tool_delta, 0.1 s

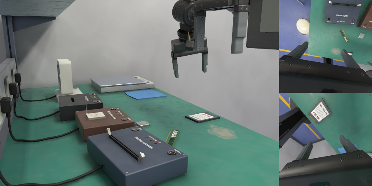R 180 130 895, 15 93 33, -98 18 -5, 90. L 159 25 534, 0 100 0, -37 0 93, 110. Camera 294, 0 23 97, 100 1 0

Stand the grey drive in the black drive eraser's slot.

R520503519509498532500 L500499500
